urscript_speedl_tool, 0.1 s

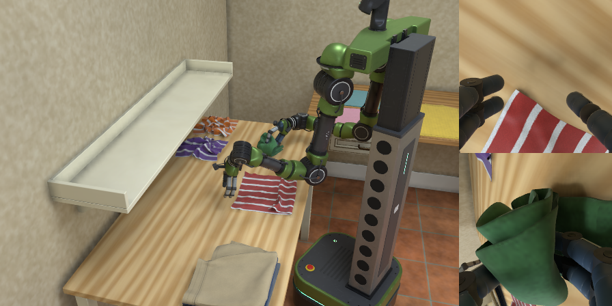R 179 1133 2002, -70 54 -47, 45 84 30, 11, tips 0 -14 144, 12 14 145, -12 13 145. L -39 1095 1538, -23 97 -4, -21 0 98, 60, tips 0 39 145, 12 -38 146, -12 -38 146. Base. Camera 1182, -1 51 86, 100 2 0

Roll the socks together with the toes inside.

speedl(in_tool([-0.004, 0.016, 0.006, -0.26, -0.01, 0.00]), a=5) # right
rq_move(255) # right
set_thumb([0.000, 0.000, 0.000]) # right
set_index([0.000, 0.000, 0.000]) # right
set_middle([0.000, 0.000, 0.000]) # right
speedl(in_tool([0.000, 0.000, 0.000, 0.00, 0.00, 0.00]), a=5) # left
rq_move(133) # left
set_thumb([0.000, 0.000, 0.000]) # left
set_index([0.000, 0.000, 0.000]) # left
set_middle([0.000, 0.000, 0.000]) # left
set_base([0.000, 0.000, 0.00])
